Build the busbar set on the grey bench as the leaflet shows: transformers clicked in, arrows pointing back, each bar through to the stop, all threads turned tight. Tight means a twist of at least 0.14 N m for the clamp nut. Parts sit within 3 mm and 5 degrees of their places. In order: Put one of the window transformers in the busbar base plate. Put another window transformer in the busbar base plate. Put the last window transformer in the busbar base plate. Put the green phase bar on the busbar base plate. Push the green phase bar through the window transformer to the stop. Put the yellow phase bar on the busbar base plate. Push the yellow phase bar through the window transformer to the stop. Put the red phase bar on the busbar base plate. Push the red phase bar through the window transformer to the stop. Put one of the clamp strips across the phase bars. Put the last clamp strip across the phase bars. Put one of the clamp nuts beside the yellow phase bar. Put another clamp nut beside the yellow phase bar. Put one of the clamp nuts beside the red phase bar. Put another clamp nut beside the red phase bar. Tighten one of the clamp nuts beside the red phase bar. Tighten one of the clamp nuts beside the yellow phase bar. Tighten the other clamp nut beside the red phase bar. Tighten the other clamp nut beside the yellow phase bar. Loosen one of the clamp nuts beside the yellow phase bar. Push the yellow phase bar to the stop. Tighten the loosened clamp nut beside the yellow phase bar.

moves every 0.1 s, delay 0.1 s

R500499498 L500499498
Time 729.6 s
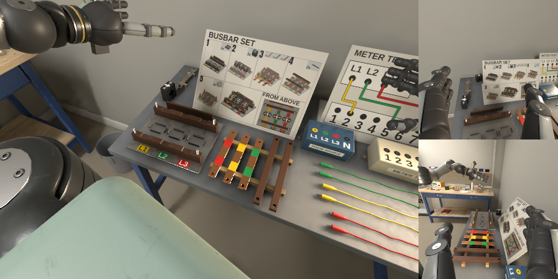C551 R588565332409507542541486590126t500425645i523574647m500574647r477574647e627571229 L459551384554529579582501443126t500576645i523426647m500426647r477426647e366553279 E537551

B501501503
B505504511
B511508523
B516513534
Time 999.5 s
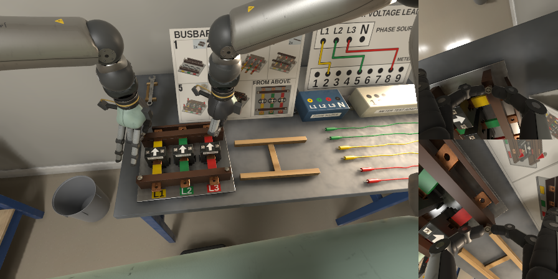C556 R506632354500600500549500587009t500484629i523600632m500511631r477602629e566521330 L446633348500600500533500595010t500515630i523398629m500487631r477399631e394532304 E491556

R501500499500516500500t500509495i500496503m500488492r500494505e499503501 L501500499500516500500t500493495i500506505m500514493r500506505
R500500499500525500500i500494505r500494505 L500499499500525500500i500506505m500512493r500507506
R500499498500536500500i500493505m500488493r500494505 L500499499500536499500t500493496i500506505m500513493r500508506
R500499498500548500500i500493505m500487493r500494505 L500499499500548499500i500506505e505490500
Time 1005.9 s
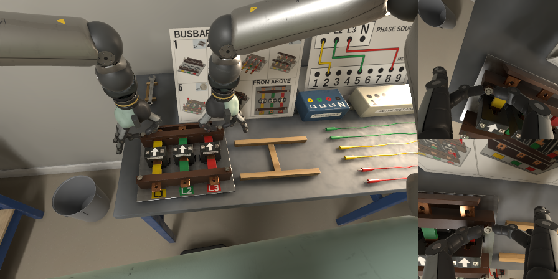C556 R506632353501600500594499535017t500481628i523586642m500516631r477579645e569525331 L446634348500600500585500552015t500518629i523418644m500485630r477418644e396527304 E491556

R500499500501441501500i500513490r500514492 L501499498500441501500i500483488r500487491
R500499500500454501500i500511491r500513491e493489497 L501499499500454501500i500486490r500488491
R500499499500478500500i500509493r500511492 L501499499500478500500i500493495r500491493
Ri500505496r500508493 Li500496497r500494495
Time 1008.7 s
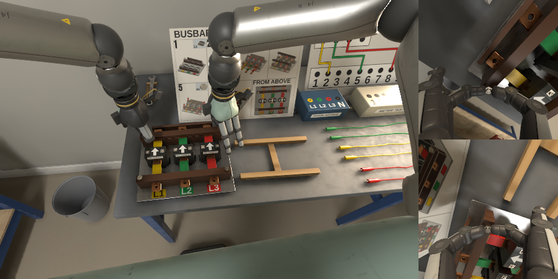C556 R506632353501600500551500414008t500486629i523585643m500511631r477583643e572534333 L446633348500600500566500425008t500514628i523419644m500488630r477422645e400519304 E491556

R500500499500495501500t500501500i500501500m500499500r500501499 L500500499500495500500t500501500i500499500m500501500r500497499
R500500499500485500500t500499500m500501500r500502499e496496500 L500500499500485500500m500499500
R500500499500470500500 L500500499500470500500t500501500
R500500499501457500500t500498500i500499500m500501500 L500500499500457500500t500501500m500499500
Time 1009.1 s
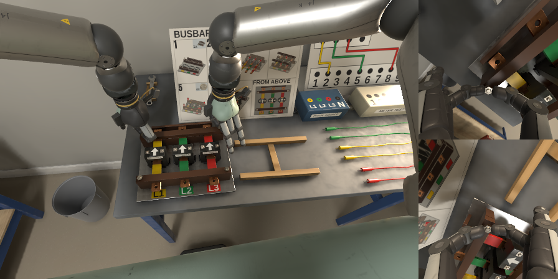C556 R506632353500600500564500423009t500485628i523585643m500512631r477584643e572533332 L446634348500600500577500437010t500515628i523417643m500487630r477420644e400520304 E491556

R500500499501447500500t500498500i500501500m500502500r500501500e494489498 L500499499500447500500t500502500m500499500e495511502
R501500500501442500500t500497500m500504500r500502499 L500499499500442501500t500502500m500498500
R501499500500442500500t500497500i500500501 L500499499500442501500t500502500
R500499500500441500500t500498500i500501499r500502499 L500500499500441500500
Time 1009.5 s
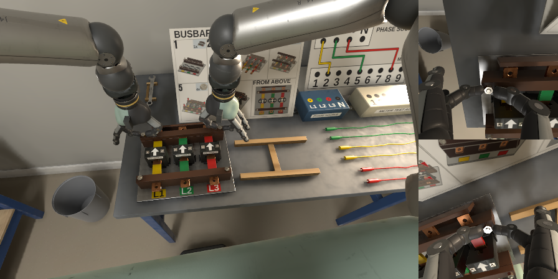C556 R506632353500600500600500502016t500482629i523586642m500516631r477586642e570527331 L446634348500600500598500521014t500517628i523417644m500485630r477420644e396526304 E491556

R500499500500440500500t500500501i500509494m500500499r500509494e492486497 L500499499501440500500i500496498r500496498
R500499499501441500500i500511492m500499500r500509494 L500499498500441501500t500500501i500490494r500487493
R500499499501441501500t500501500i500510493 L501499498500441501500i500491494r500486492e498511502
R501499499500454500500i500510492r500504497 L501499499500454500500i500488491r500486490
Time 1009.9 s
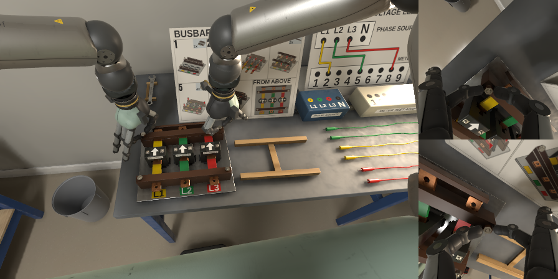C556 R506632353500600500569500572016t500482629i523592638m500516631r477593637e567522330 L446633348500600500554500584015t500518628i523411640m500485630r477411640e394531304 E491556

R501499499500478500500i500509493r500504497 L501499499500478500500i500490492r500490492
Rr500504496 L500499499500494500500r500493494
Rr500504496 Li500493494r500496497
Ri500503497r500504497 Li500496497r500497497
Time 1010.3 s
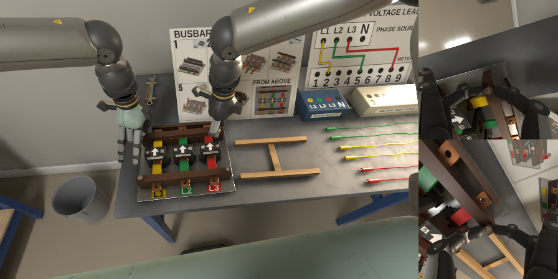C556 R506632353500600500544500590016t500482629i523600632m500516631r477597634e566520329 L446634347500600500526500597015t500517629i523402634m500485630r477400632e393533304 E491556

Rt500503500m500496500r500506494 L501500499t500496500i500496496m500503500
R500499499500501500500t500505500m500495500 L501500499500501500500t500495500m500505500
R500499500500503500500m500495500 L500499499500503500500t500495500
R500499500500504500500t500499500m500495500 L500499499500504500500t500500499m500501500
